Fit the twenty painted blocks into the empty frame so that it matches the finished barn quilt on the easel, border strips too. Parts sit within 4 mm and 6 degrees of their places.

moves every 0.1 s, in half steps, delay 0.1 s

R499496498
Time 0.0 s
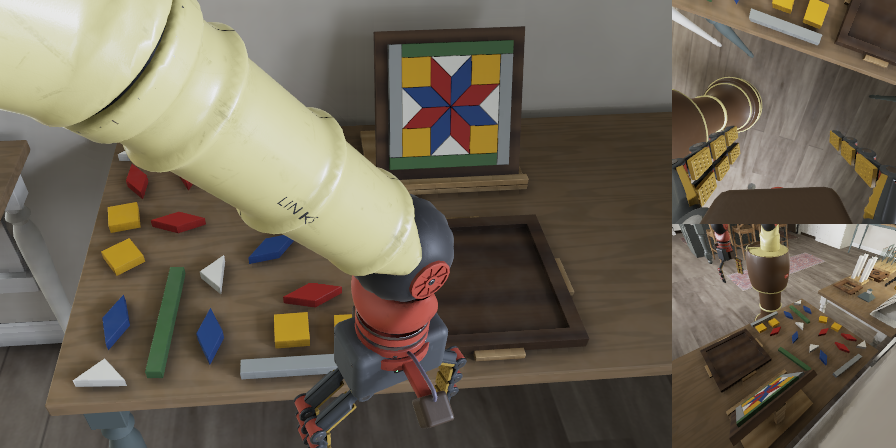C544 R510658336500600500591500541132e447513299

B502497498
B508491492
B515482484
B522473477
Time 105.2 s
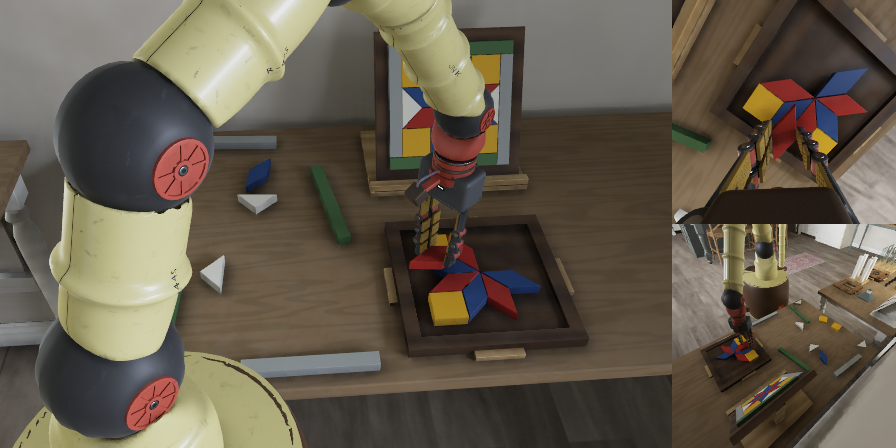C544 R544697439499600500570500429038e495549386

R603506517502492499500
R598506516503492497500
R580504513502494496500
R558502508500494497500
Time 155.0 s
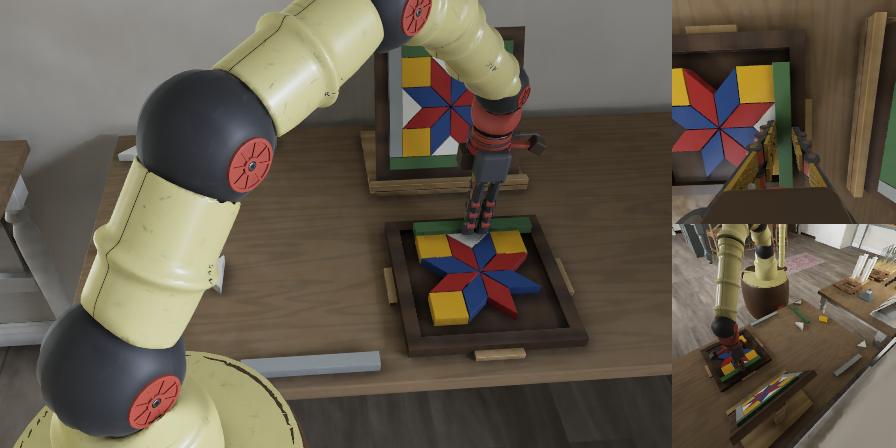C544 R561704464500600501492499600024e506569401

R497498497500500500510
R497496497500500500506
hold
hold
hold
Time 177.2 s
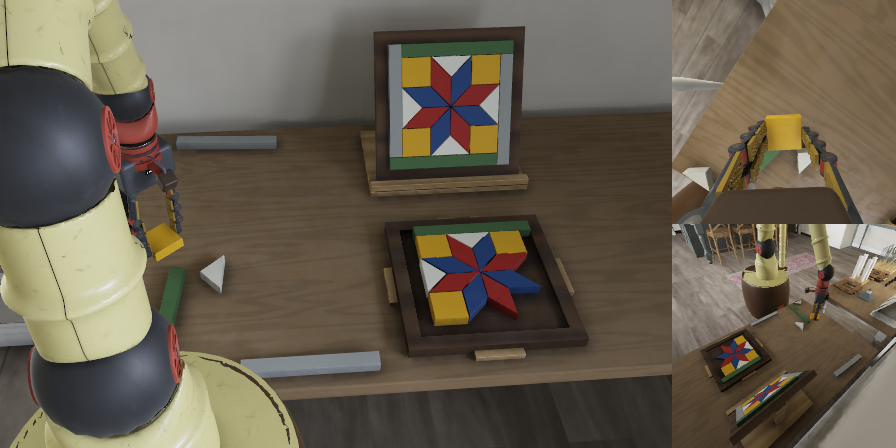C544 R425696447499600500570501572054e437540388

R610496478500484497500
R610498478500484497500
R610498480500484497500
R610498480500484497500
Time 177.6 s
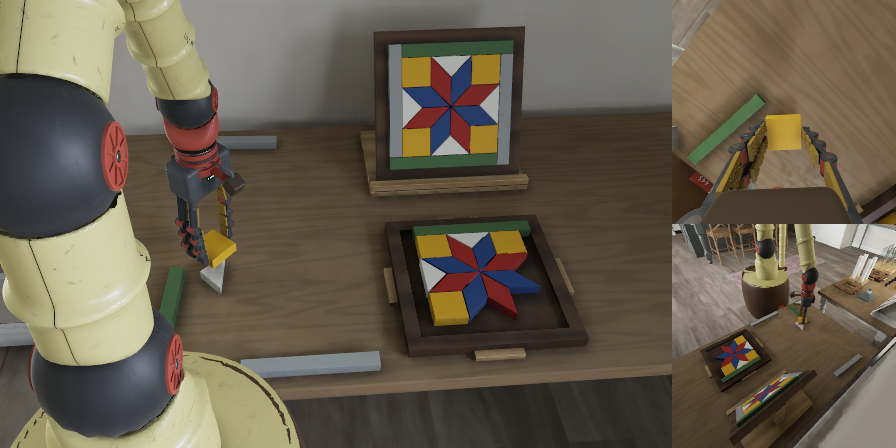C544 R448696443499600500560500580054e448538385

R612498479500484497500
R610498478500482497500
R609498479499482498500
R609498479499484498500
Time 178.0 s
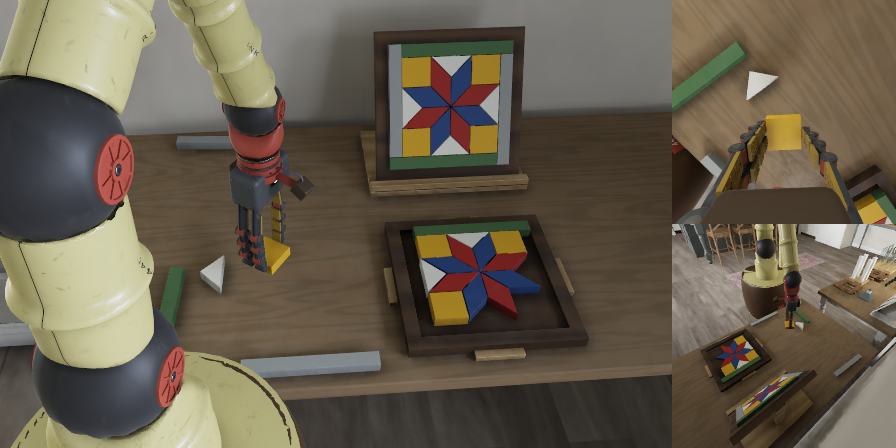C544 R472696439499600501549500587054e459538383

R610498480500484497500
R610498480500484497500
R610498480500484497500
R609498479500484497500
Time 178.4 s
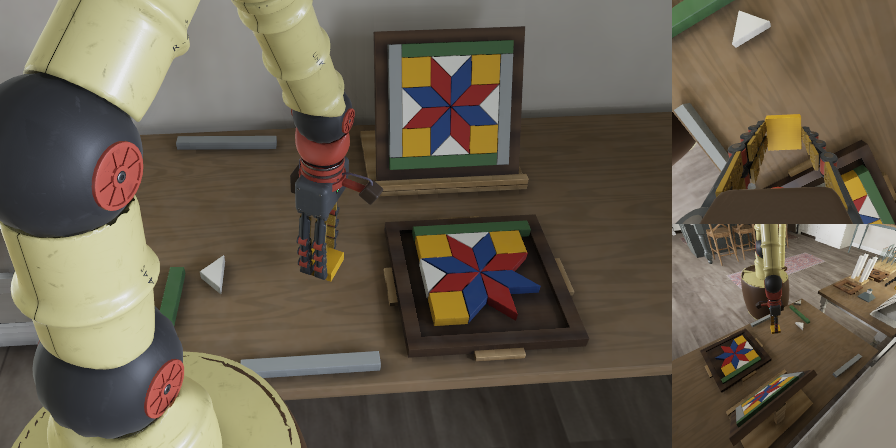C544 R492696436499600501540500592054e471539382

R609496482500482497500
R609496482500482497500
R607496480500484497500
R609498479500484497500
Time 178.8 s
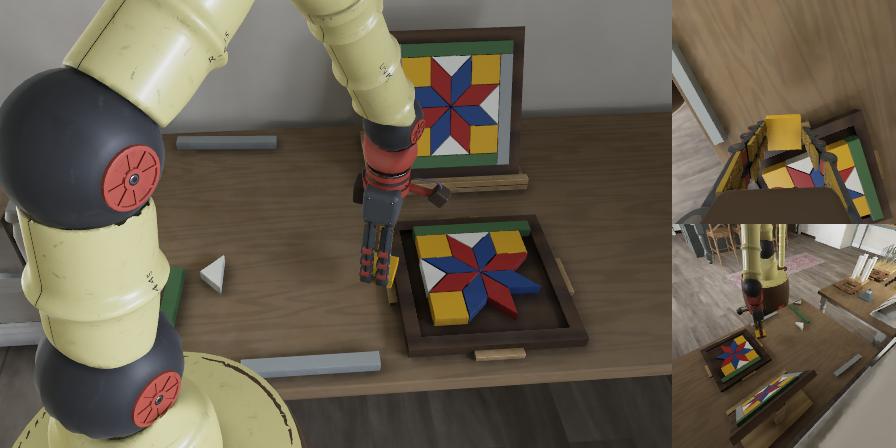C544 R519696431499600501526500597054e483542380

R610498480500484497500
R609498482500484497500
R607498480499484496500
R607500480500482497500
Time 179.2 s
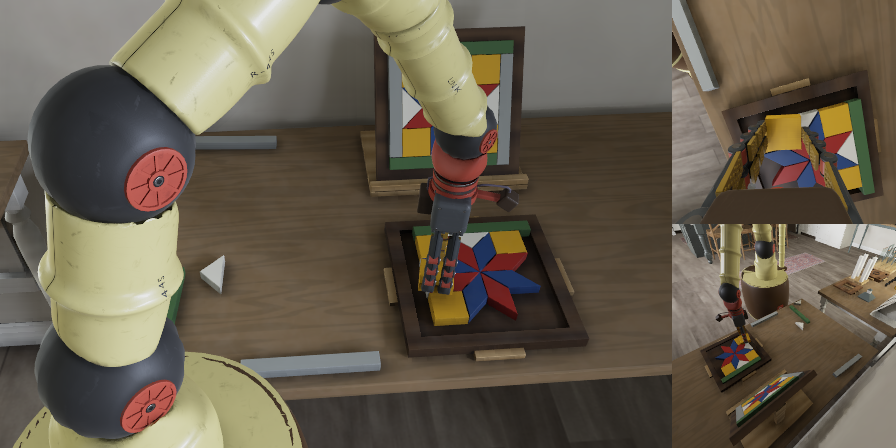C544 R539696428499600501516499599054e495546379

R607502480500482497500
R605506480500484497500
R599506482500484497500
R580506484500486497500
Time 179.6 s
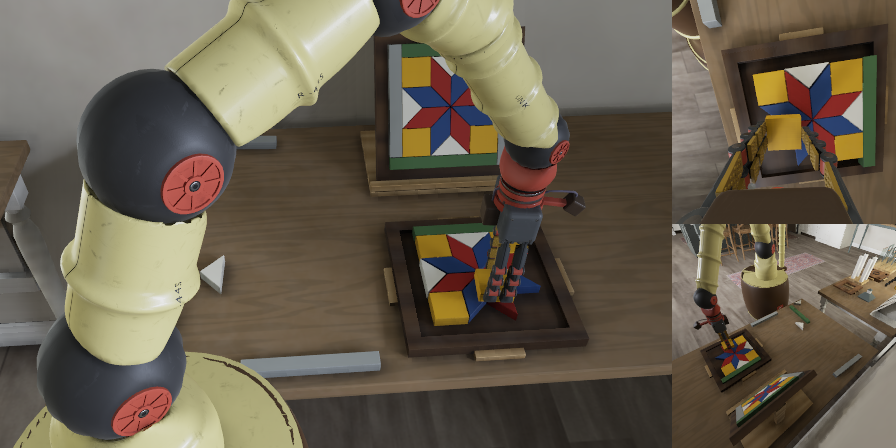C544 R565697423499600501502499600054e507553378

R558502489500490497500
R532500492500494497500
R515498496500496497500
R504496499
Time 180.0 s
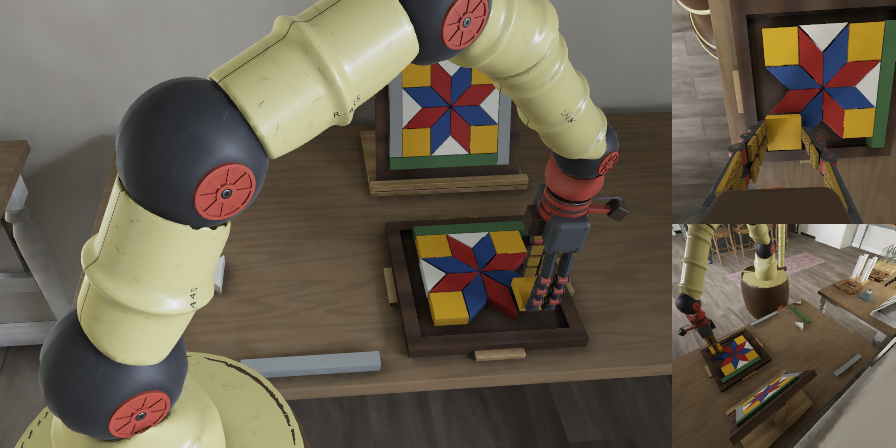C544 R578699421499600501494499600054e514558377

hold
hold
hold
hold
hold
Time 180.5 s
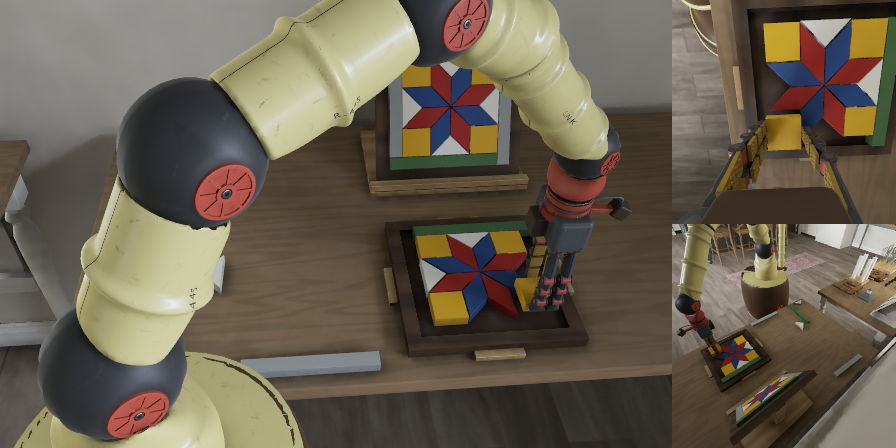C544 R580699421500600501493499600054e515558377

hold
R495496497
hold
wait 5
R497500500
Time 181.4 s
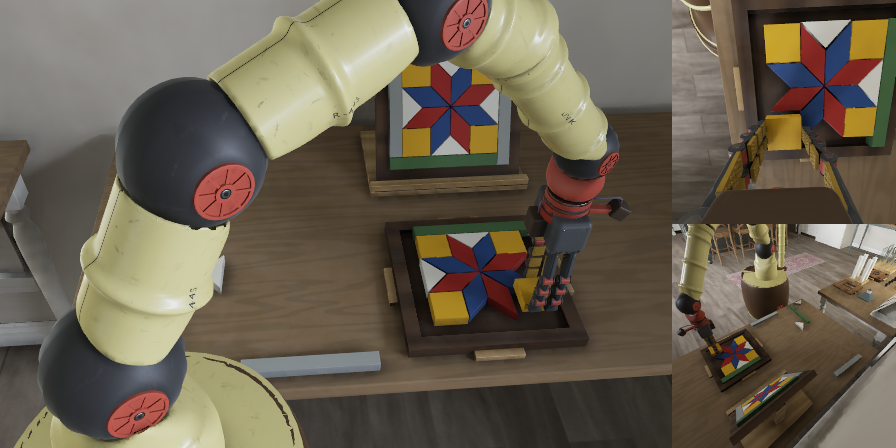C544 R579699421500600501493499600054e514558377

R497508503498500501500
R498514501
R499514498
R497512497502500499500
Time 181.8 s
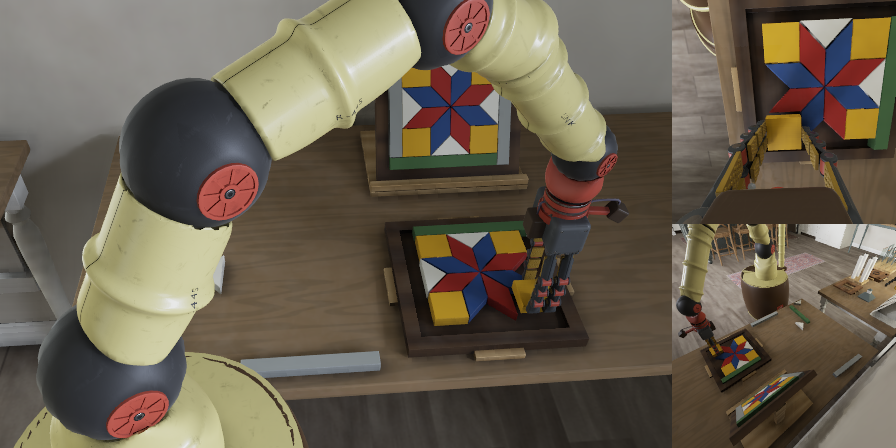C544 R579701421499600500493500600054e516560378

R496508498
R493504501
R493500501
R494498499
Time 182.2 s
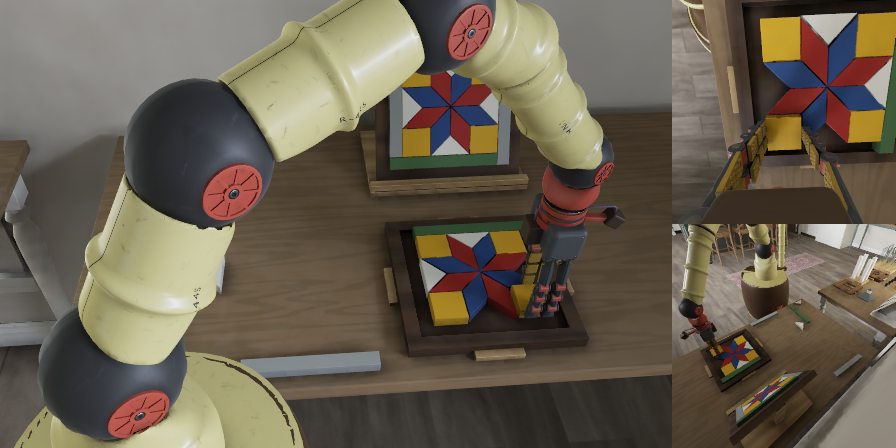C544 R579704421500600500493500600054e516561379

R497498500500500500510
R497498500500500500506
hold
R497496497
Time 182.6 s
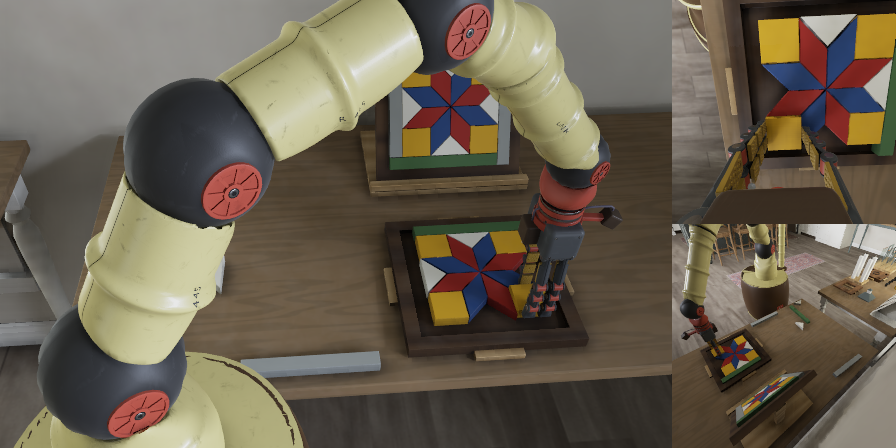C544 R578704422500600500493500600054e516561379

hold
hold
hold
hold
R499490498
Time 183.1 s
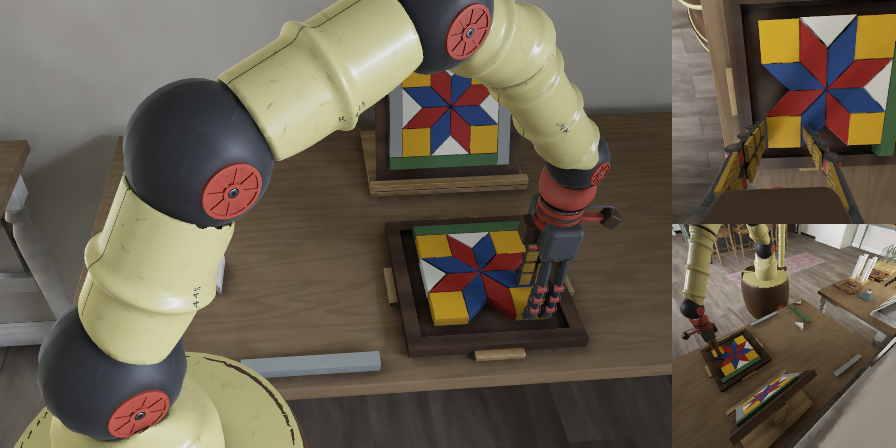C544 R578704422500600500493500600061e516561379

R496482498
R483474495
R468472492500500500492
R442476488
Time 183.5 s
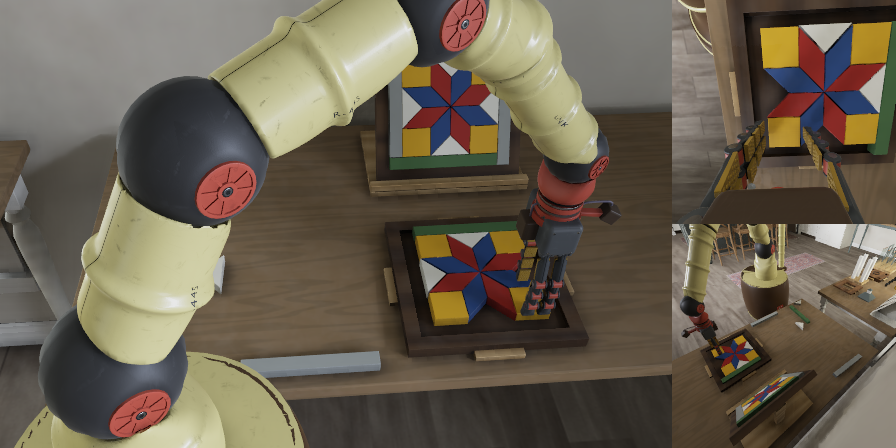C544 R576701421500600500493500600061e514559378

R419484483
R401490479500502500500
R393494479
R390496478
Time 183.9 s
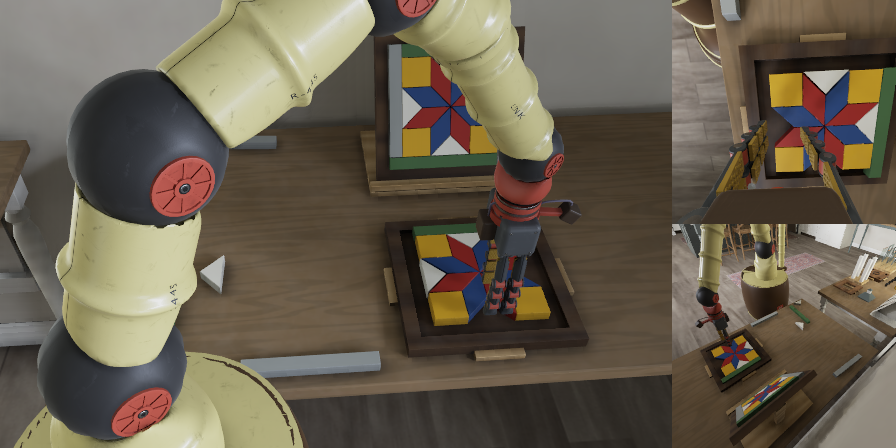C544 R558698418501600500494500600053e505550376

R393498479
R393498479
R393496479500502503500
R392496477
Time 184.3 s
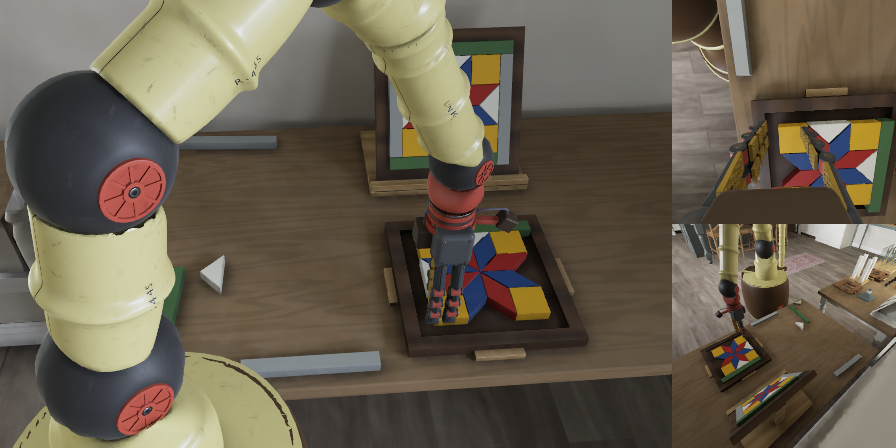C544 R535699414501600500494500600053e492543373

R392498477
R390498478
R391496480
R393498479498502501500
